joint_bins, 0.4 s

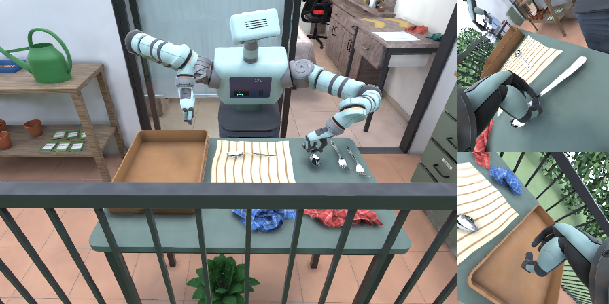R joints 154 81 -113 111 -105 82 -146, 559 -213 972, -13 0 -99, 99 0 -13, 7, tips 15 25 91, 15 54 92, 6 36 62. L joints 81 71 -42 93 143 -95 -22, 573 212 846, 0 0 -100, 0 100 0, 0, tips 15 -30 90, 16 -43 92, 5 -38 54. Torso joints 82. Base. Camera 1416 -46 1468, -81 -4 -59, -3 100 -2

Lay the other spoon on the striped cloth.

128 128 128 128 128 128 128 25 128 128 128 128 128 128 128 128 128 134 129 128 126 134 123 132 1 128 128 128 128 128 128 128 128 128 128 128 128 128
